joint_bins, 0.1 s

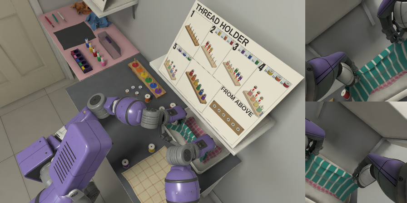R joints 151 46 -76 98 -120 83 -125, 680 -195 172, 30 -3 -95, 95 -9 30, 0, tips 15 42 123, 20 55 125, 4 54 124, -13 52 121. L joints 143 14 -71 84 49 -86 59, 695 -35 144, 29 -3 -96, -95 9 -29, 0, tips 16 -41 123, 21 -55 125, 4 -55 124, -13 -51 122. Torso joints 130. Base. Camera 274 -368 1081, 34 45 -83, 79 -61 0

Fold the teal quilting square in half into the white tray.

127 128 128 129 128 128 129 0 128 128 128 128 128 128 128 128 128 128 128 128 127 128 128 129 128 127 129 0 128 128 128 128 128 128 128 128 128 128 128 128 128 128 128 128
